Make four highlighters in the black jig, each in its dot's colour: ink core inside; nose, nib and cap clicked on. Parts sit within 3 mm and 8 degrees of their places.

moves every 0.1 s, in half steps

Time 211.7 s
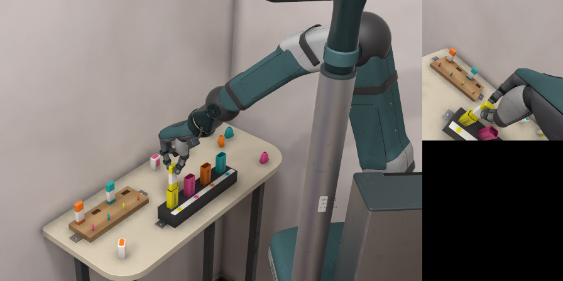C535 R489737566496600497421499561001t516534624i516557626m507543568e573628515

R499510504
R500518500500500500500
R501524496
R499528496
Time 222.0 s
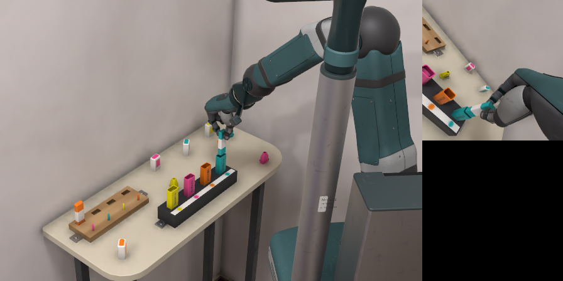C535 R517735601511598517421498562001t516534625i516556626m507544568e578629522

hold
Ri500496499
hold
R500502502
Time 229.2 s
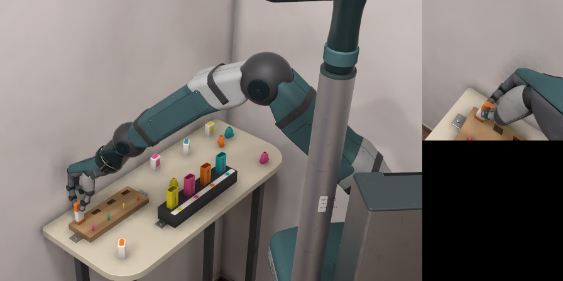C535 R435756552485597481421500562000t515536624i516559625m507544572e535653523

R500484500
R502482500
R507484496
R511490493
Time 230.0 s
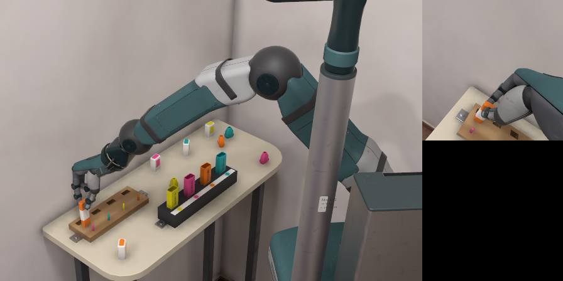C535 R439753549485597481421500561000t515536625i516559626m507544569e538649521

R503508497
R502506500502496500500
R500504498513482493500
R497504495523464486500
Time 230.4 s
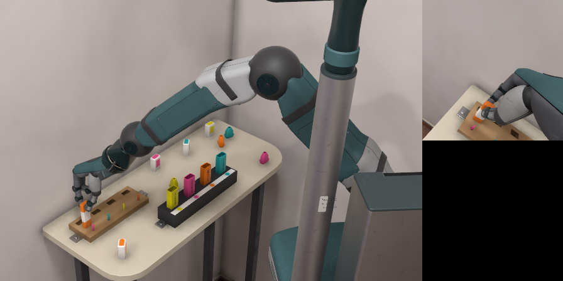C535 R440754549488598484417499556000t515537625i516559626m507544569e538649521

R496506493539442481500
R496504491551426482500
R498502490546432487500
R500502492536450494500
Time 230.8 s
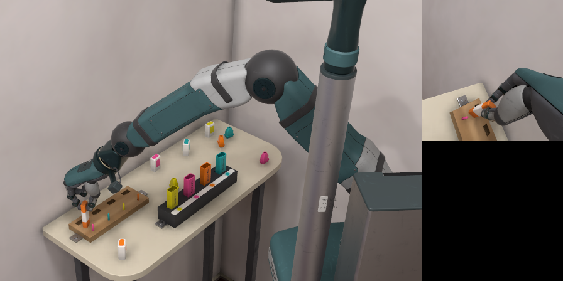C535 R440754549501599510402499518000t515537624i516559626m507544569e536650520

R501502496520474497500t501504499m500500499
hold
R500496500
R500490500500500500500
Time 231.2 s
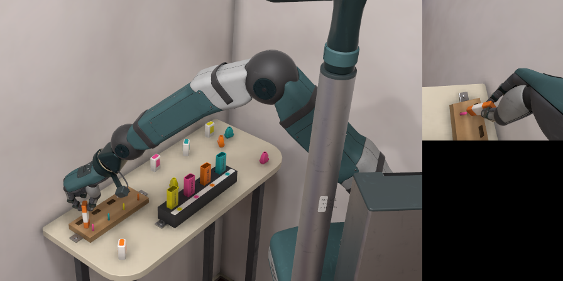C535 R440754548501597522400500501000t515537625i516559626m507544569e536650519

R500480500
R500476500
R500480500
R500486500
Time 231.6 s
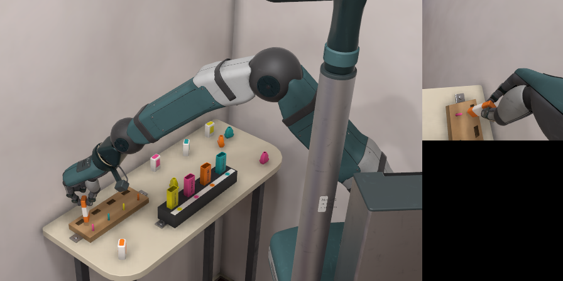C535 R440750548500597523400500501000t515536625i516559626m507544569e538648519

R500492500
R500496500
hold
hold
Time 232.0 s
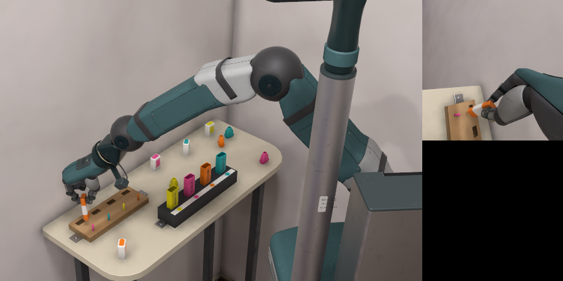C535 R440749548500597522400500501000t515536625i516559626m507544569e538648518

R510496506500502500500
R526492514498506500500
R555482534499512502500
R584474552497518503500
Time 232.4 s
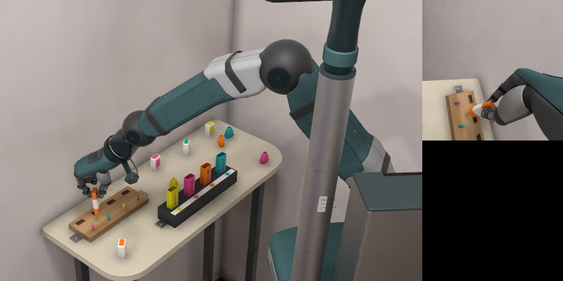C535 R448747553501598522400499507000t515536625i516559626m507544569e543645519

R603466562496524501500
R610464567496526501500
R613464570496528501500
R613466572496530501500
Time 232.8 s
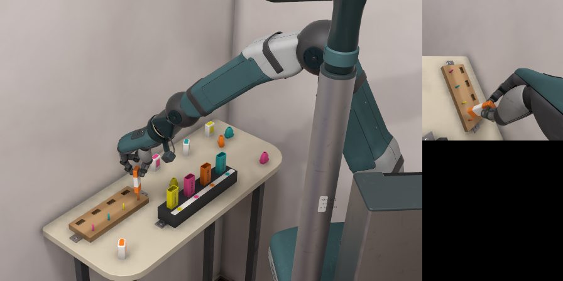C535 R471739566502598518404497527000t515536625i516559626m507544569e558635520

R615466571496530501500
R615466571496532501500
R612466572496532501500
R607468569496530501500
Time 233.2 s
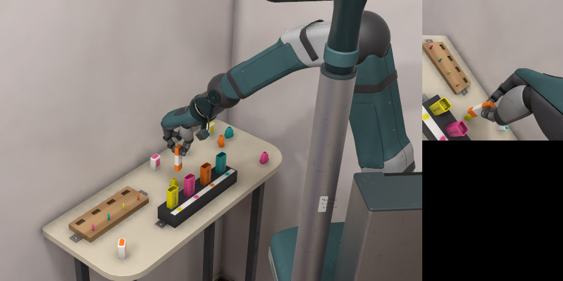C535 R494732580504599514412497548000t515536625i516559626m507544569e573629517

R592476559498526500500
R573488547498522500500
R549510534498514499500
R530528522500508498500
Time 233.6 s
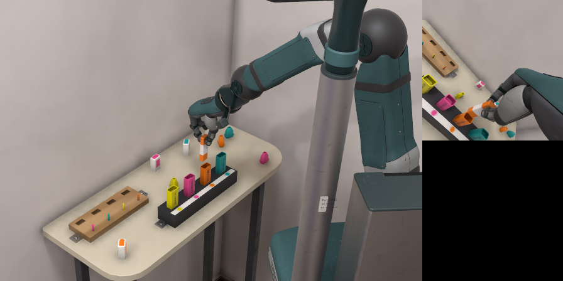C535 R507732587505599512420497559000t515536625i516559626m507544569e580627516

R515530511
R505520505
hold
R502502501
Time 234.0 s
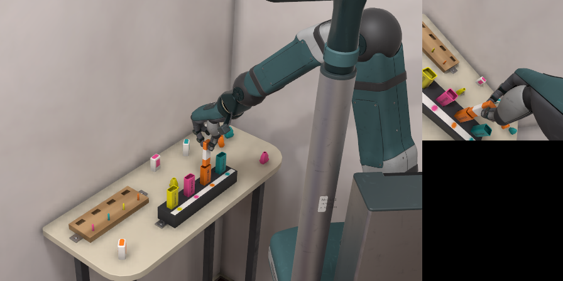C535 R508735588505599512420497560000t515536625i516559626m507544569e578628518

hold
hold
R499504502500502500500
R499506504
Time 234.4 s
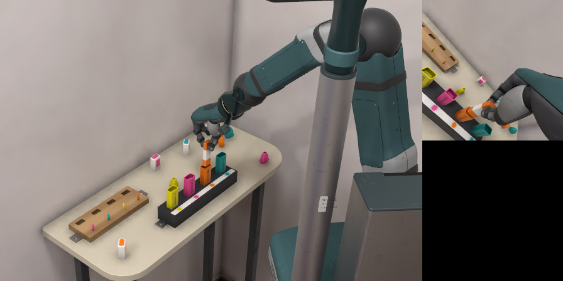C535 R508736588505599512420497560000t515536625i516559626m507544569e578628518

R499508506
R499508506
R499510506500502500500
R499510504
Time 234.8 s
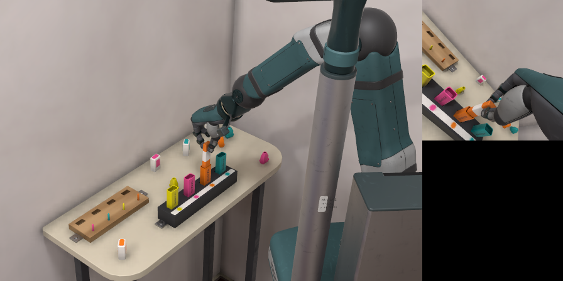C535 R508738590505599512421497561000t515536625i516559626m507544569e577629520

R500516500
R501524496
R501528496
R500528498
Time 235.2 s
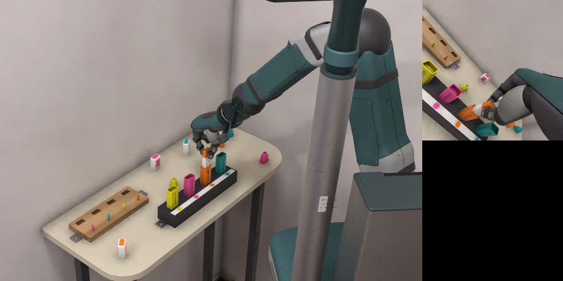C535 R508743589505599512421497561000t515536625i516559626m507544569e575630522

R500530498500500500500
R500530500
R500524500
R500514500
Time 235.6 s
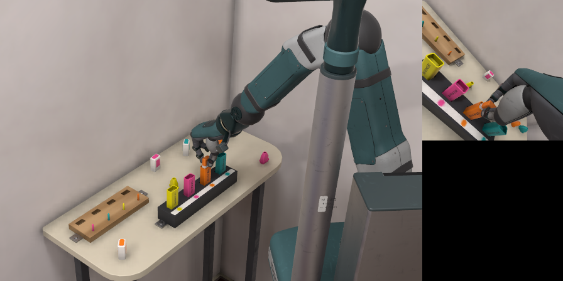C535 R508748589505599511421497561000t515536625i516559626m507544569e572631525

R500506500
hold
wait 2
Rt501502499i500498499
Rt500501500i500499500
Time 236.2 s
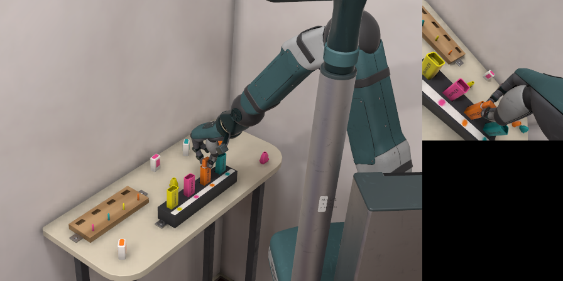C535 R508749589505599512421497561000t515536625i516559626m507544569e571632526

Rt500498500i500502500
Rt500496500i500504500
Rt500492500i499508500m500500501
Ri499506500m500500502
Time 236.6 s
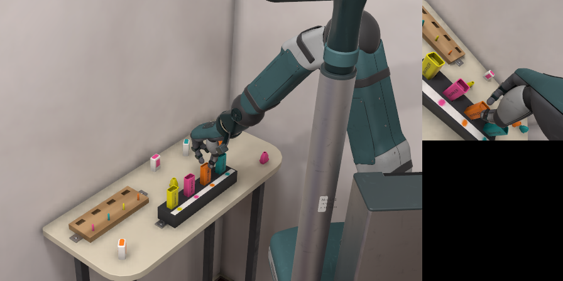C535 R508749589505599512421497561007t515532625i516563626m507544569e571632526

Rt500496500i499503500
Rm500500502
Rm500500502
Ri500499500m500500502
Rm499500502
hold
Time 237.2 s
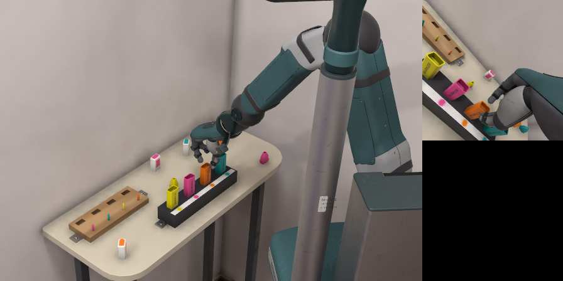C535 R508749589505599512421497561012t515528625i515566626m506544572e571632526

R500494500m500500502
R500484500
R496476499501494494500t500494500i500505500m500500501
R488470501499484486500
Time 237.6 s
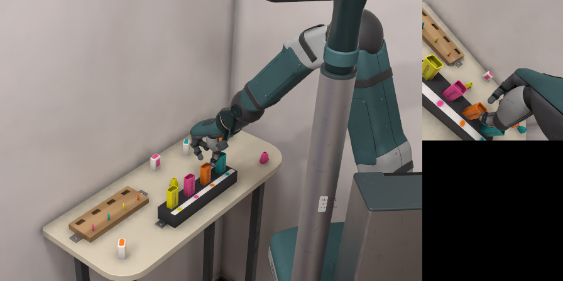C535 R508746589506599512420498560013t515527625i515566626m506544574e572631524

R476478502498472474500
R464498502495458462500
R458516504494448456500
R456522504492444457500
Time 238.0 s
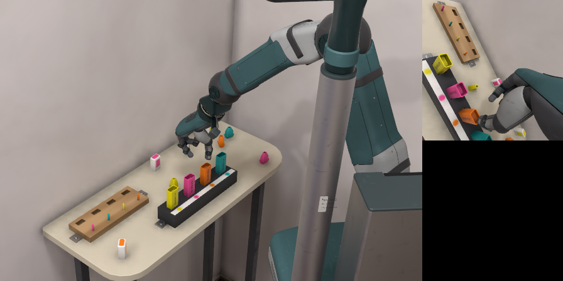C535 R502745590528595514409522534020t515522625i515570626m506544574e566634528

R457522502490442457500
R459522499486440460500
R459522499485440462500
R461522501484442467500
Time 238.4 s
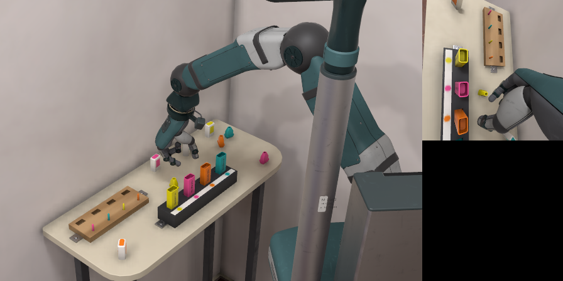C535 R494749591547585522414550490020t515522625i515570626m506544574e552645537

R467520501483448473500
R474516502484458477500
R482516500488470484500
R490520500492482492500
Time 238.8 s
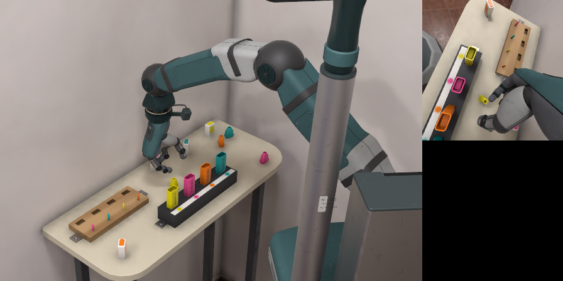C535 R488753591553579529432561458020t515522625i515570626m506544574e542657542

R496520501497490497500
R498518500
R500512500
R500506500500500500500
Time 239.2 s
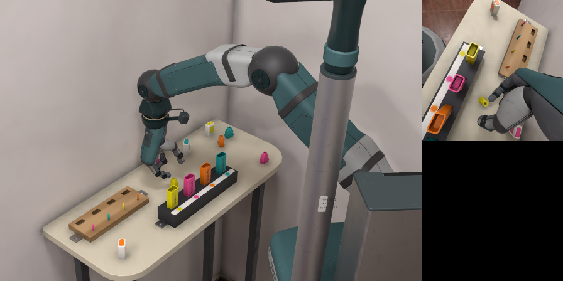C535 R487756592553579531435561455020t515522625i515570626m506544574e540660543

hold
hold
hold
R502506500500496500500
R500514498500492500500
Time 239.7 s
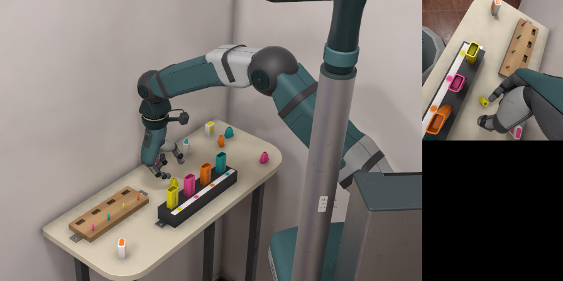C535 R487757592553579531436561454020t515522625i515570626m506544574e540660543

R500524498500490500500
R500530500
R500532500500498500500
R500530500t500503499i500497499
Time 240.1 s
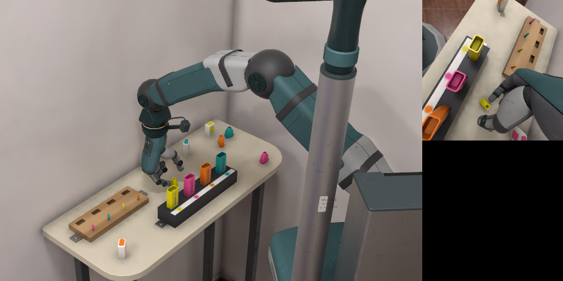C535 R487763592552579533438561451020t515522625i515570626m506544574e538662544

R500522500t500504500
R500514500t500503500
R502510500
R500508500
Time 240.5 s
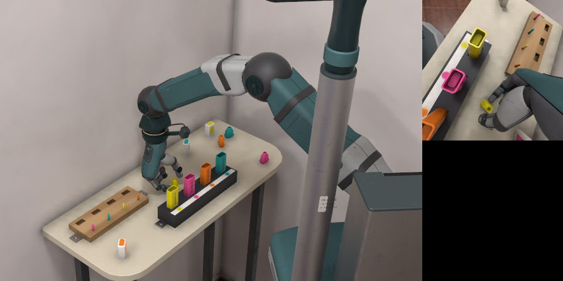C535 R487767591552579533438561451015t515526624i516568625m506544574e537664545

R500504500
hold
Rt500505500i500496500
hold
